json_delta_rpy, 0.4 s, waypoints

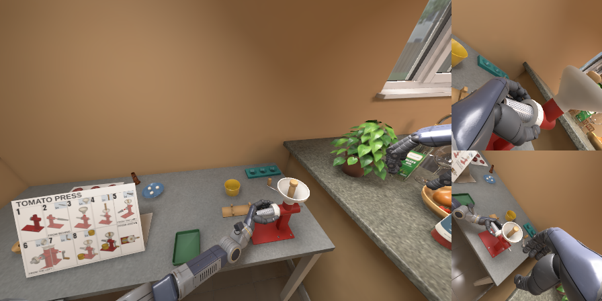R 404 -364 506, 0 0 -100, 76 65 0, 42, tips 15 18 124, 21 76 125, 4 75 126, -12 76 122, -28 78 109. L 548 -151 154, 23 -97 3, -97 -23 -8, 48, tips 16 -16 124, 21 -79 125, 4 -80 125, -13 -74 122, -28 -76 110. Base. Camera 122 7 722, 84 9 -54, 11 -99 0

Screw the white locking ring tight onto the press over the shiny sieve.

{"right": {"position": {"x": 0.6, "y": -0.2, "z": -0.3}, "thumb": {"thumb_x": 0.1, "thumb_y": -0.3, "thumb_z": 0.0}, "index": {"index_x": 0.0, "index_y": 0.8, "index_z": 0.0}, "middle": {"middle_x": -0.1, "middle_y": 0.5, "middle_z": -0.1}, "ring": {"ring_x": 0.2, "ring_y": -0.7, "ring_z": -0.3}, "little": {"little_x": 0.1, "little_y": 0.2, "little_z": 0.0}}, "left": {"position": {"x": -1.5, "y": -0.6, "z": -3.5}, "rotation": {"roll": 5.3, "pitch": -21.0, "yaw": -0.7}, "grip": 0.51, "thumb": {"thumb_x": 0.2, "thumb_y": 1.6, "thumb_z": 0.0}, "index": {"index_x": -0.1, "index_y": -1.7, "index_z": 0.0}, "middle": {"middle_x": 0.0, "middle_y": -1.6, "middle_z": 0.1}, "ring": {"ring_x": 0.0, "ring_y": -0.6, "ring_z": 0.0}, "little": {"little_x": 0.0, "little_y": -0.9, "little_z": 0.0}}, "base": {"forward": 0.0, "left": -0.1, "turn_left": 0.0}}
